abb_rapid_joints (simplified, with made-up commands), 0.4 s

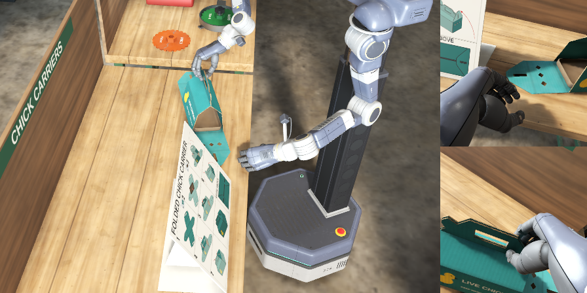R joints 57 80 -120 123 10 -62 112, 458 -155 1021, 24 23 -94, 96 -22 19, 0, tips 15 43 122, 21 56 124, 4 57 123, -12 59 120, -26 61 109. L joints -5 -9 25 97 57 -67 -16, 413 150 902, 0 -71 -70, -100 -1 0, 21, tips 15 -29 124, 21 -64 126, 4 -65 125, -12 -65 121, -27 -67 109. Torso joints 699. Base. Camera 1032 1292 2199, -29 -65 -70, -92 38 3
T_ROB_R: MoveAbsJ [57.2,80.5,-119.7,122.9,10.5,-62.1,112.4], v10, fine, tool0;
T_ROB_R: g_MoveTo 0.0;
T_ROB_R: Set_thumb [15.2,42.7,121.8];
T_ROB_R: Set_index [21.5,56.3,123.5];
T_ROB_R: Set_middle [4.4,57.3,123.0];
T_ROB_R: Set_ring [-12.3,59.1,120.2];
T_ROB_R: Set_little [-26.2,60.6,108.8];
T_ROB_L: MoveAbsJ [-5.2,-9.2,24.8,96.8,56.7,-66.5,-15.7], v10, fine, tool0;
T_ROB_L: g_MoveTo 21.0;
T_ROB_L: Set_thumb [15.3,-28.7,124.3];
T_ROB_L: Set_index [21.1,-64.5,125.6];
T_ROB_L: Set_middle [3.6,-65.0,125.0];
T_ROB_L: Set_ring [-12.3,-65.2,121.3];
T_ROB_L: Set_little [-27.4,-67.0,109.0];
Set_torso [698.6];
Set_base [0.0,0.0,0.0];

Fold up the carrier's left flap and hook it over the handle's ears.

T_ROB_R: MoveAbsJ [75.5,90.0,-121.5,131.1,7.7,-43.5,109.4], v200, fine, tool0;
T_ROB_R: Set_thumb [16.7,56.7,116.3];
T_ROB_R: Set_index [20.4,45.8,119.2];
T_ROB_R: Set_middle [4.5,51.4,120.3];
T_ROB_R: Set_ring [-12.3,57.8,120.4];
T_ROB_R: Set_little [-27.3,61.7,108.8];
T_ROB_L: MoveAbsJ [-5.1,-9.2,24.8,96.9,56.7,-66.6,-15.5], v10, fine, tool0;
T_ROB_L: g_MoveTo 21.2;
T_ROB_L: Set_thumb [15.1,-28.4,124.4];
T_ROB_L: Set_index [21.1,-63.8,125.4];
T_ROB_L: Set_little [-28.0,-66.7,109.0];
Set_torso [697.6];
